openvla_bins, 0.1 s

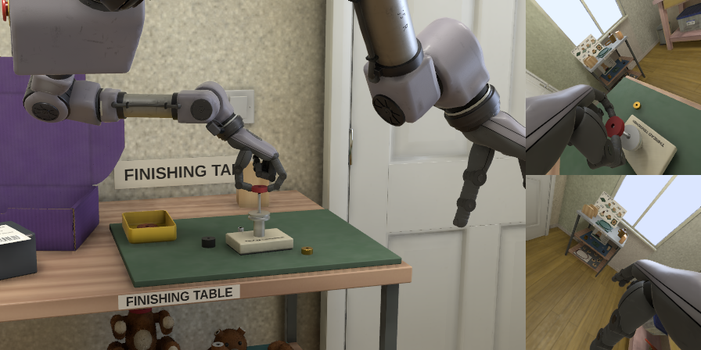R 298 49 1028, 0 98 20, 96 -5 27, 96, tips 15 -12 123, 26 105 124, 5 106 125, -16 106 122, -40 102 103. L -5 36 1764, 2 98 20, -100 3 -2, 17, tips 15 -24 108, 23 -67 110, 5 -44 64, -12 -42 57, -28 -40 52. Base. Camera 524, 0 -98 -20

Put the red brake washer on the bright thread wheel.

128 128 128 128 128 128 255 128 128 128 128 128 128 128 128 128 128 128 128 128 128 128 128 131 129 128 128 128 4 128 128 128 128 128 128 128 128 128 128 128 128 128 128 128 128 128 128
